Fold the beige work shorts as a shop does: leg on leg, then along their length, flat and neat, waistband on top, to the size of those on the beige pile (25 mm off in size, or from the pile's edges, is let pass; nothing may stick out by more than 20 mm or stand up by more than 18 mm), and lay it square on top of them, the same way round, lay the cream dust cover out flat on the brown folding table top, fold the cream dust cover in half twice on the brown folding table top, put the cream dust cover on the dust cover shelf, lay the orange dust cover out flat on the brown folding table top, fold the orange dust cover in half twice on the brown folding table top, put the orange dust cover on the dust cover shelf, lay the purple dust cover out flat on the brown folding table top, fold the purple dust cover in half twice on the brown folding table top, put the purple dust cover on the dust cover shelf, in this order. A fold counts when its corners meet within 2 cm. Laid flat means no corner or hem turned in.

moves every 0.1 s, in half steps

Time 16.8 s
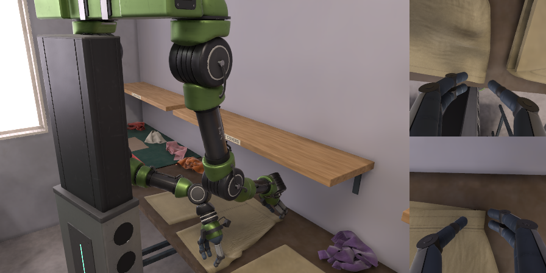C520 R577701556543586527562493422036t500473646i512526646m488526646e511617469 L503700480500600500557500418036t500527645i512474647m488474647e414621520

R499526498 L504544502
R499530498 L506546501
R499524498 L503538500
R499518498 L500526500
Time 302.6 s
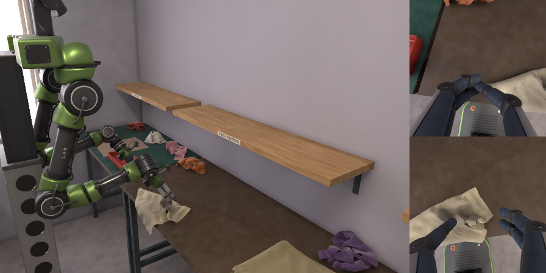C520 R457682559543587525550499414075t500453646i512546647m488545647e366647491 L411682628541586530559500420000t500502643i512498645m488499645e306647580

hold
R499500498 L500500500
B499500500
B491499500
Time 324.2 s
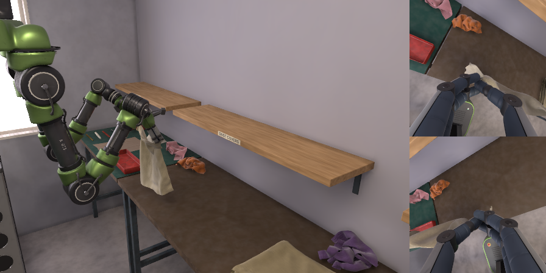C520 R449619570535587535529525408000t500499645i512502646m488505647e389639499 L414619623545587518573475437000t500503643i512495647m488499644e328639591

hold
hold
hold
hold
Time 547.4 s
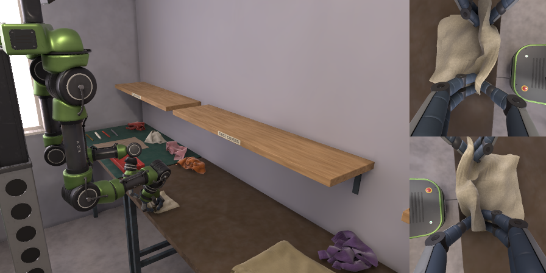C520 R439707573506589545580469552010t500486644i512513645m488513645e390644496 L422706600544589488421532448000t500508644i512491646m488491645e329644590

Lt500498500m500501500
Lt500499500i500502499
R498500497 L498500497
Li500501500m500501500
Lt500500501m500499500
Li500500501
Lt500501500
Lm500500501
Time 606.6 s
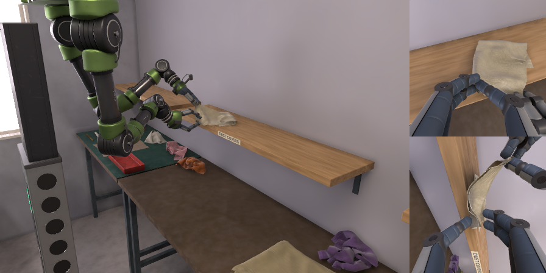C520 R489615624590514541514401505018t500482645i512516647m488516647e417605520 L487599649566572522521511403000t500505643i512496645m488492646e381601617

Rt500504500i500495500m500495500
Rt500504500i500495500m500494500
Rt500504500i500495500m500494500
Rt500504500i500495500m500494500
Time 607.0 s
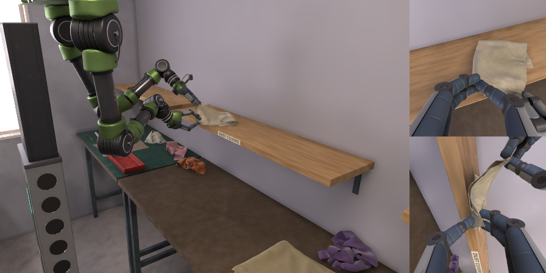C520 R489615624590514541514401505007t500487645i512510647m488510647e417605520 L487599649566572522521511403000t500505643i512496645m488492646e381601617

Rt500504501i500495500m500494500
Rt500504501i500494500m500494500
Rt500505500i500494500m500494500
Rt500506499i500494499m500495499
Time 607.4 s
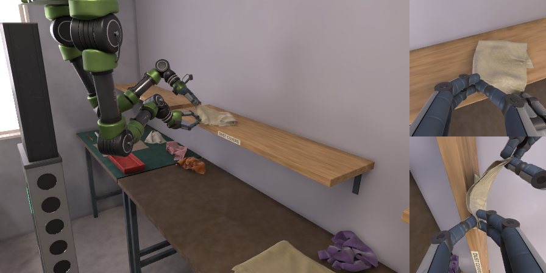C520 R489615624590514541514401505000t500491646i512505647m488504648e417605520 L487599649566572522521511403000t500505643i512496645m488492646e381601617

Rt500507499i500495499
Rt500505498i500496498m500495498
Rt500511495i500491496m500490496
Rt500516491i500486493m500485493
Rt500519490i500484493m500483492
Rt500519490
Ri500485493
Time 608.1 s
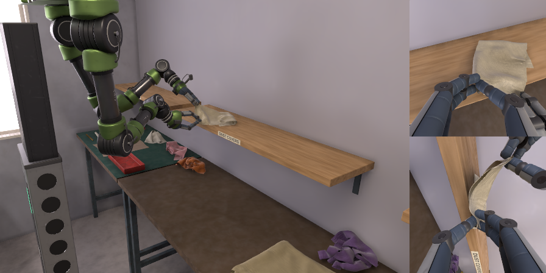C520 R489615624590514541514401505000t500492646i512503647m488503648e417605520 L487599649566572522521511403000t500505643i512496645m488492646e381601617

Ri500485492
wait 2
R498496497
R497490492
R496486491
R497482490
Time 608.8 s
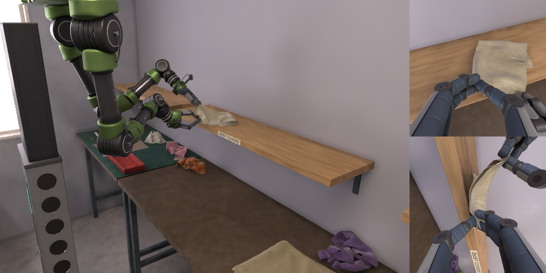C520 R488614624590514541514401505000t500492646i512503647m488503648e417605520 L487599649566572522521511403000t500505643i512496645m488492646e381601617

R499482491
hold
hold
R498496497
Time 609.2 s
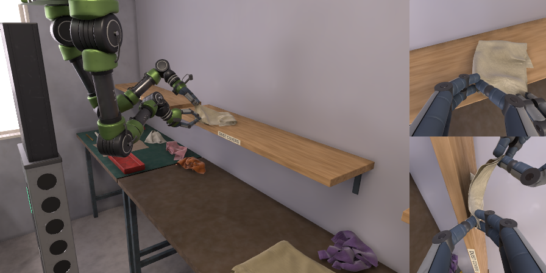C520 R488613623590514541514401505000t500492646i512503647m488503648e417605520 L487599649566572522521511403000t500505643i512496645m488492646e381601617

hold
hold
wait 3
R501498492500488503500 L478510494500492500500
R503500483499476506500 L460524489500484500500
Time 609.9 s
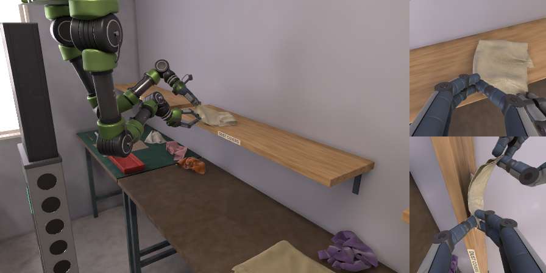C520 R488613623589515544514401505000t500492646i512503647m488503648e416605519 L486600649565572524523511403000t500505643i512496645m488492646e380601617

R504498475500466507500 L445536486500478497500
R503498470501460509500 L440540482500476497500
R504496472501460509500 L437542481500474497500
R504498475500462507500 L441540483502476499500
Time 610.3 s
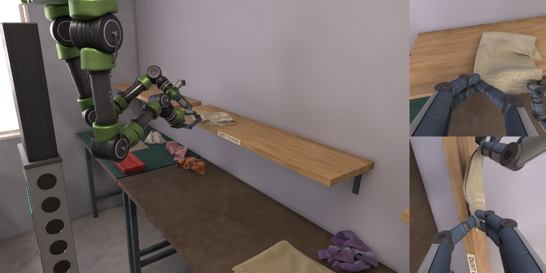C520 R489613619577519561518402508000t500492646i512503647m488503648e414606511 L477606647563571532536510407000t500505643i512496645m488492646e369604610

R503498483499472506500 L457530489502482499500
L474516494
hold
hold
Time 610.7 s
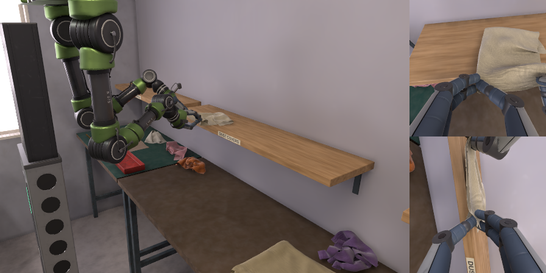C520 R489613618570521568519402510000t500492646i512503647m488503648e413606509 L472609646561571536541511409000t500506644i512496645m488493646e362606606

Lt500496499i500502499m500505498
Lt500495498i500503499m500506498
Lt500494498
L496494501502500499500t500499499i500499500m500502499
L494488502504502499500t500508501i500491501m500494500
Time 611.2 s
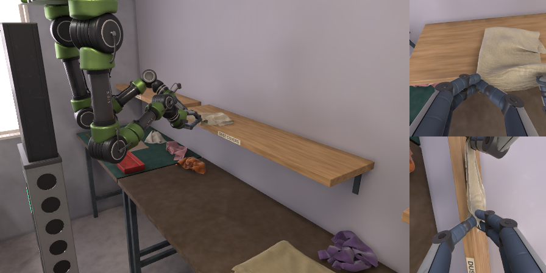C520 R489613618570521568519402510000t500492646i512503647m488503648e413606508 L472609646561570536541511410000t500506644i512496645m488493646e362606606

L492482503t500514501i500485501m500489500
L491480504506502498500i500487502m500488501
L491478504506502498500t500508501
L491478504506502498500
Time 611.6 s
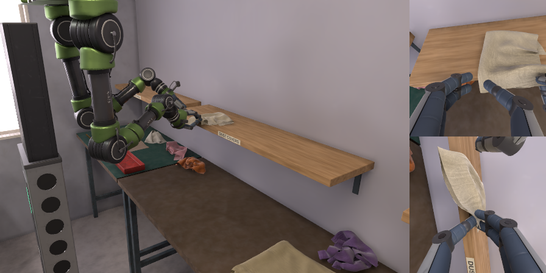C520 R489613618571521568519402511000t500492646i512503647m488503648e413606508 L471606647562569538540513409020t500519645i512482647m488482647e362606606

Lm500499500
Li500499500
hold
hold
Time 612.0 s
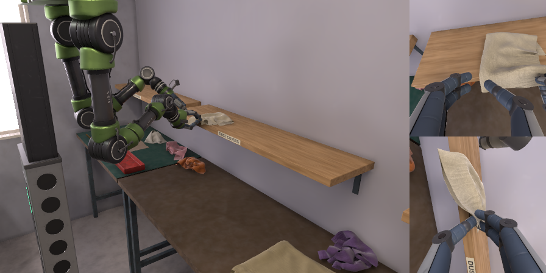C520 R489613618571521568519402511000t500492646i512503647m488503648e413606508 L471605647562568538540514409022t500520645i512481647m488481647e362606606

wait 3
L499498498
hold
hold
L493498497511508502500t500503500i500497500m500497500
L489496495522514506500t500511500i500489500m500489500
L484494495531520509500t500519500i500481500m500481500
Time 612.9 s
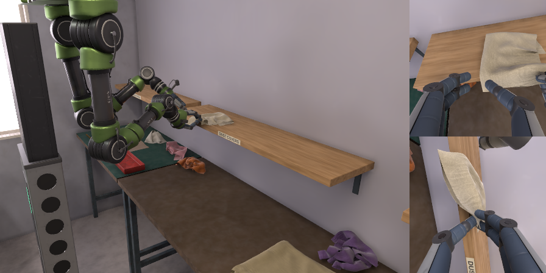C520 R489613618571521568519402511000t500492646i512503647m488503648e413606508 L470604647563567539537519409029t500524646i512478647m488478647e361606606

L483494493535522511500t500523500i500477500m500477500
L481494494537522513500
L481492494537522513500
L481492494537522513500
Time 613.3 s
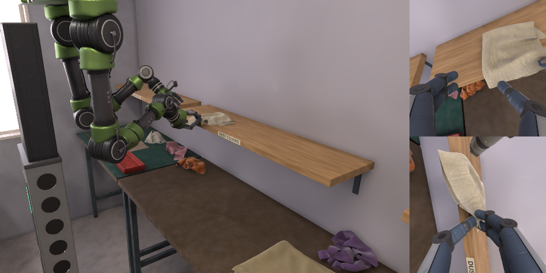C520 R489613618571521568519402511000t500492646i512503647m488503648e413606508 L468604647564563544524538411072t500545646i512456647m488456647e361606605

L482494496537522513500
L482494496537524513500
L483494493537524513500m500499500
L481494494537522513500
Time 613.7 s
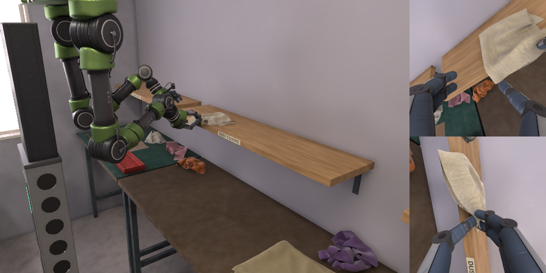C520 R489613618571521568519402511000t500492646i512503647m488503648e413606508 L465603646566558548510556418074t500546646i512455647m488455647e359606604

L481494494537522510500
L481494494537522510500
L481494494535522511500
L481494494537522513500
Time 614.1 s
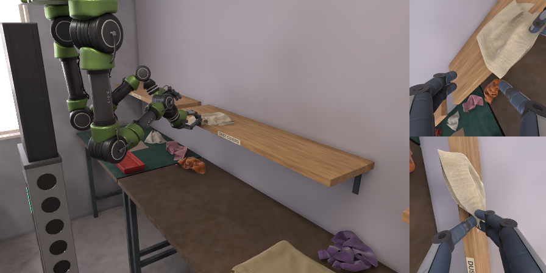C520 R489613618571521568519402511000t500492646i512503647m488503648e413606508 L463602646569552551497572431074t500546646i512455647m488455647e356606603

L481496494535524511500
L483504490535524504500
L483514487533526498500
L485524483530526493500
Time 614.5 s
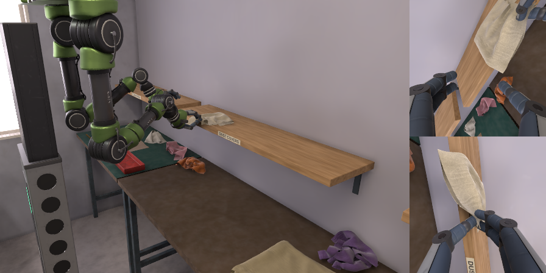C520 R489613618571521568519402511000t500492646i512503647m488503648e413606508 L460602645574545551486583447074t500546646i512455647m488455647e351606601

L484528482527528490500
L487530482527528490500
L488530484529528489500
L490530483529528489500
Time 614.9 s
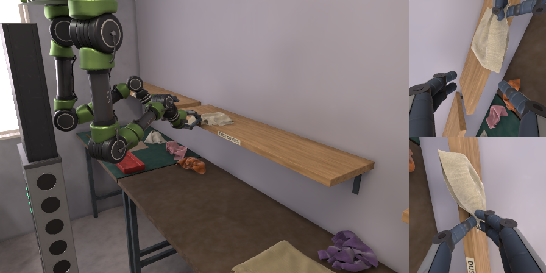C520 R489613618571521568519402511000t500492646i512503647m488503648e413606508 L459606642583533545484591462074t500546646i512455647m488455647e340605597

L490532483528528487500
L489532481526528488500
L489530481526528488500
L487530482527528490500
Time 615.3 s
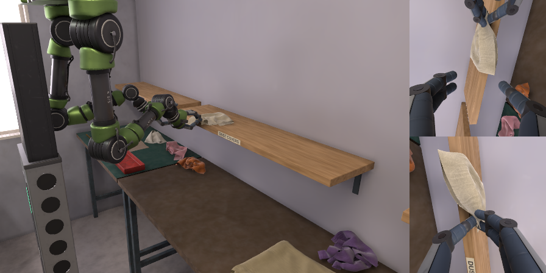C520 R489613618571521568519402511000t500492646i512503647m488503648e413606509 L458611639591522536485597478074t500546646i512455647m488455647e331603593

L488530484527528490500
L491520487
L494512492511512495500
hold
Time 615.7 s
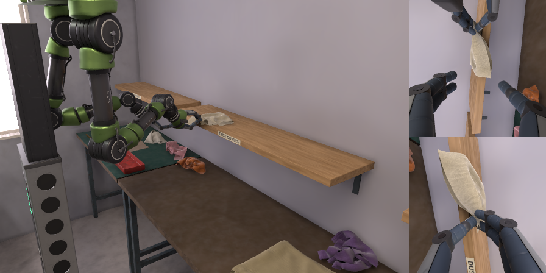C520 R489613618571521568519402511000t500492646i512503647m488503648e413606509 L457615637595514527488599491074t500546646i512455647m488455647e327602590

hold
hold
hold
L521510505501496502500
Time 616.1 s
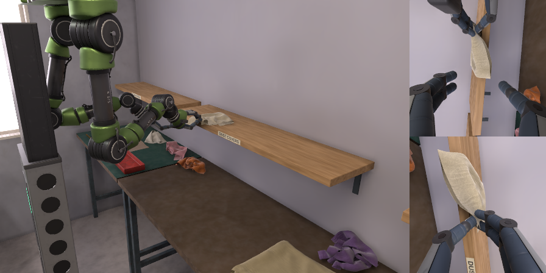C520 R489613618571521568519402511000t500492646i512503647m488503648e413606509 L457615637596513526488599492074t500546646i512455647m488455647e327602590

L544522513501494502500
L565532517501492502500
L572534522502492499500
L575526522500494500500
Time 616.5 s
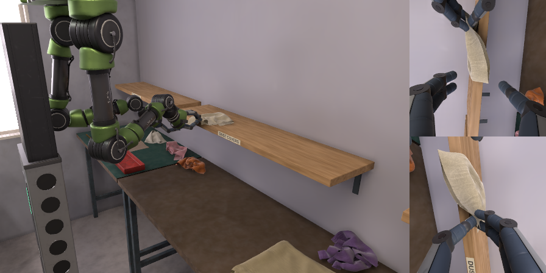C520 R489613618571521568519402511000t500492646i512503647m488503648e413606509 L466620640595513530488599492074t500546646i512455647m488455647e334604594

L572514524
L556502523500498500500
L538494519
L526492516
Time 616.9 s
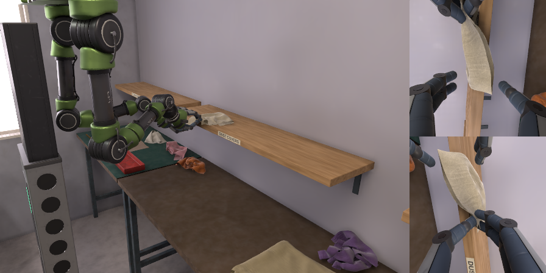C520 R489613618571521568519402511000t500492646i512503647m488503648e413606508 L475621644594513531488599492074t500546646i512455647m488455647e343606598

L518490511
L513484508
L504478502
L499474498
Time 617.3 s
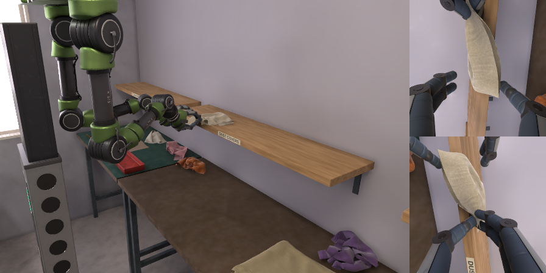C520 R489613618571521568519402511000t500492646i512503647m488503648e413606508 L477618645594514531488599492074t500546646i512455647m488455647e347606599

L496474498
L496480498
hold
hold
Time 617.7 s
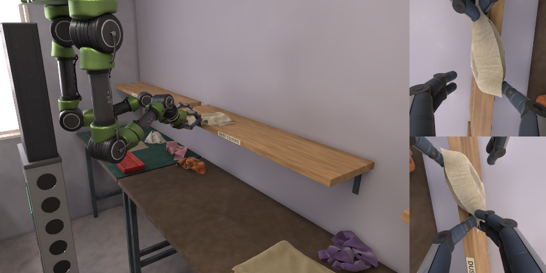C520 R489613618571521568519402511000t500492646i512503647m488503648e413606508 L477616645594514531488599492074t500546646i512455647m488455647e347606599

hold
L499498498
hold
Lt500496500i500504500m500504500
L494498495t500495500m500505500
L490498493i500504500
L490498493t500495500i500505500m500505500
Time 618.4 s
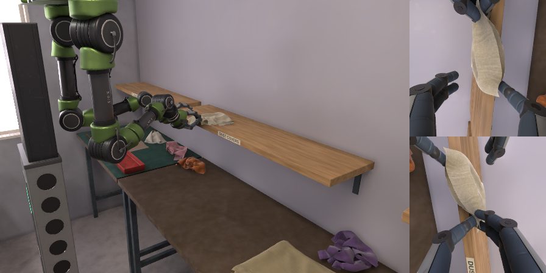C520 R489613618571521568519402511000t500492646i512503647m488503648e413606508 L477616644594514531488599492067t500542646i512458647m488459647e346606599

L491498494t500495500i500505500m500505500
Lt500495500i500505500m500505500
Lt500495500i500505500m500505500
L498496497t500495500i500505500m500505500
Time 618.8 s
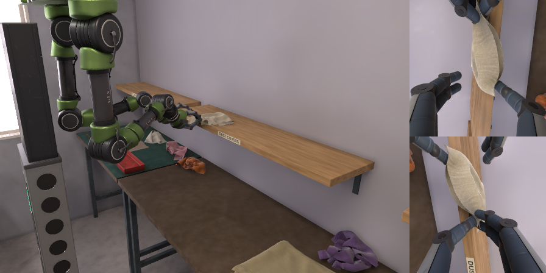C520 R489613618571521568519402511000t500492646i512503647m488503648e413606508 L476615644594514531488599492056t500537646i512464647m488464647e345606599

Lt500495500i500505500m500505500
Lt500495500i500505500m500505500
L496498498t500495500i500506500m500505500
Lt500495500i500506500m500506500
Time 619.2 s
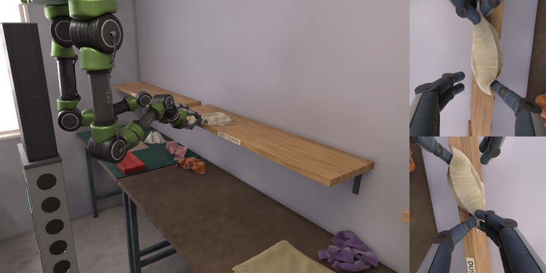C520 R489613618571521568519402511000t500492646i512503647m488503648e413606508 L476615644594514531488599492044t500531646i512470647m488470647e345606599

L496498498t500495500i500506500m500506500
Lt500494500i500506500m500506500
L498496497t500495500i500506500m500506500
Lt500494500i500506500m500506500
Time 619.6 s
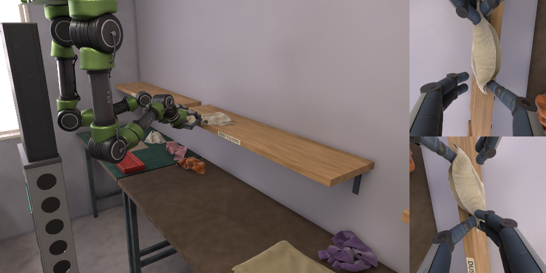C520 R489613618571521568519402511000t500492646i512503647m488503648e413606508 L475615644594514531488599492031t500524646i512477647m488477647e345606599

Lt500494500i500506500m500506500
Lt500494500i500506500m500506500
Lt500494500i500506500m500506500
Lt500494500i500506500m500506500
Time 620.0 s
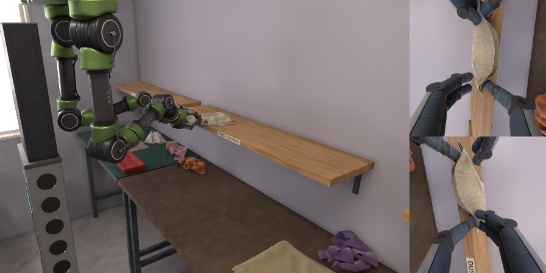C520 R489613618571521568519402511000t500492646i512503647m488503648e413606508 L475615644594514531488599492017t500517646i512484647m488484647e345606599

Lt500494500i500506500m500506500
Lt500494500i500506500m500506500
Lt500494500i500506500m500506500
Lt500494500i500507500m500506500
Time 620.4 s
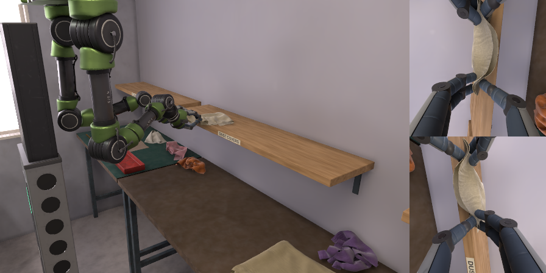C520 R489613618571521568519402511000t500492646i512503647m488503648e413606508 L475615644594514531488599492003t500510646i512491647m488490647e345606599

Lt500494499i500507499m500506499
Lt500494499i500507499m500506499
R503492498502494499500t500520489i500484492m500482491 L499488498498502501500t500494499i500506499m500507499
R509478496503484500500t500521489 L502470499495508504500t500496498i500505498m500504498
